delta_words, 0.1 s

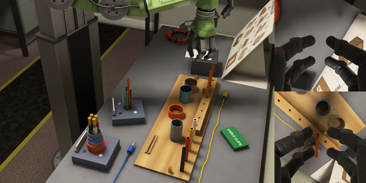R 224 610 1014, -1 100 -1, -41 0 91, 20, tips 19 -18 146, 18 18 147, -18 18 147, -18 -18 147. L 410 668 1502, 0 100 -1, 100 0 3, 15, tips 18 16 147, 18 -15 147, -18 -15 147, -18 15 147. Base. Camera 1626, 0 61 79, 100 0 0

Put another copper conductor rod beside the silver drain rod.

R right 46 up 2 away 11 cw 5 tipright 1 open 1t500499500i500499500m500499500r500500500 L right 0 tipaway 0 open 1t500501499i500500500m500500500r500500500 B500500500
